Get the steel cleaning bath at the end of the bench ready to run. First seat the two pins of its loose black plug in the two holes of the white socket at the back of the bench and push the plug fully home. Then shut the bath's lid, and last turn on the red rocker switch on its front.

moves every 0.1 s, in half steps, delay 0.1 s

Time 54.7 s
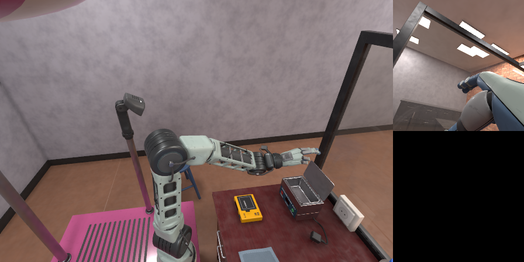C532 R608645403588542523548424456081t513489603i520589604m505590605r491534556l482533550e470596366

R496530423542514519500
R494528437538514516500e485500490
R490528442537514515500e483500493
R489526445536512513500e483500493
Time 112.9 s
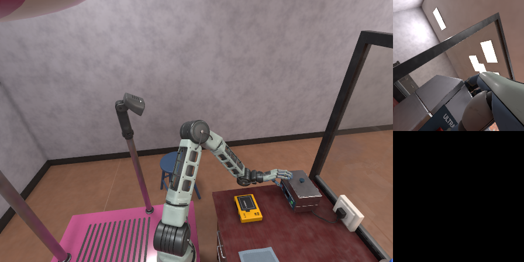C532 R610709438585543469546411503074t508501604i516588604m502587604r488583602l476579590e491632447

R507510505500498496500
hold
hold
hold
R503506501498498505500
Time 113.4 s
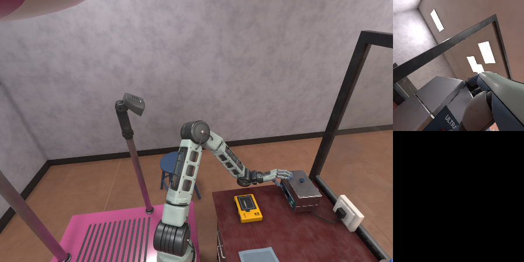C532 R610710439586541469544410502075t506500604i516588604m502587605r488584602l476579590e492633447

R498504501498498513500
R496504502498498514500
R495502503498498514500t503504501
Rt500503501i502490503
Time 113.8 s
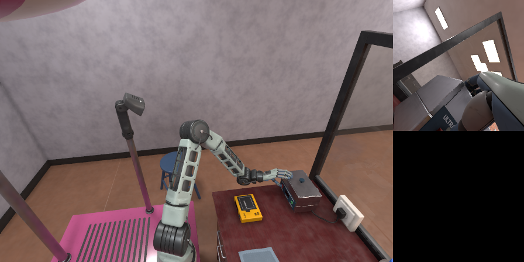C532 R609709438582547469551414503073t511502605i516589603m502587605r488583602l476579590e490628443

Rt501503501
hold
Rt502502500
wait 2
R502508504500500500500
R504508503501500497500
